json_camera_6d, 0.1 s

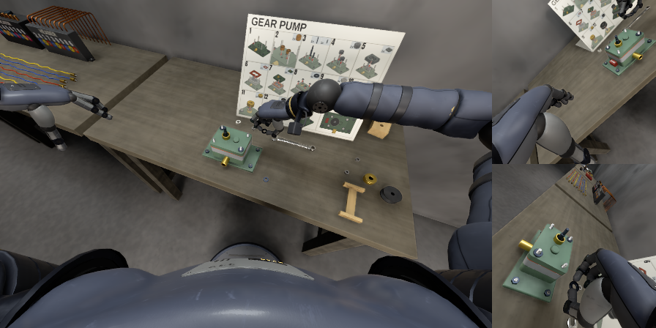R 59 -106 573, -10 45 89, -86 -49 16, 6, tips 18 32 107, 18 61 108, 6 45 64, -10 41 58, -22 41 52. L -391 -84 418, 0 52 85, -52 73 -45, 96, tips 15 12 123, 21 -106 124, 4 -106 125, -13 -107 122, -28 -104 102. Base. Head 1 58. Camera 1405, 0 -52 -85
{"right": {"position": [0.059, -0.106, 0.573], "rotation": [-0.509, 0.743, -0.435, -0.855, -0.495, 0.155], "gripper": 0.006, "thumb": [0.018, 0.032, 0.107], "index": [0.018, 0.061, 0.108], "middle": [0.006, 0.045, 0.064], "ring": [-0.010, 0.041, 0.058], "little": [-0.022, 0.041, 0.052]}, "left": {"position": [-0.391, -0.084, 0.418], "rotation": [0.857, 0.439, -0.271, -0.516, 0.731, -0.447], "gripper": 0.096, "thumb": [0.015, 0.012, 0.123], "index": [0.021, -0.106, 0.124], "middle": [0.004, -0.106, 0.125], "ring": [-0.013, -0.107, 0.122], "little": [-0.028, -0.104, 0.102]}, "base": [0.000, 0.000, 0.000], "head": [0.023, 1.019]}

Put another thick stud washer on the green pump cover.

{"right": {"position": [0.017, -0.116, 0.569], "rotation": [-0.568, 0.713, -0.410, -0.816, -0.555, 0.165], "gripper": 0.000, "thumb": [0.017, 0.033, 0.106], "index": [0.019, 0.056, 0.106], "middle": [0.006, 0.045, 0.064], "ring": [-0.010, 0.042, 0.057], "little": [-0.021, 0.040, 0.053]}, "left": {"position": [-0.391, -0.084, 0.418], "rotation": [0.856, 0.439, -0.272, -0.516, 0.731, -0.447], "gripper": 0.096, "thumb": [0.015, 0.012, 0.123], "index": [0.021, -0.106, 0.124], "middle": [0.004, -0.106, 0.125], "ring": [-0.013, -0.107, 0.122], "little": [-0.028, -0.104, 0.102]}, "base": [0.000, 0.000, 0.000], "head": [0.023, 1.019]}
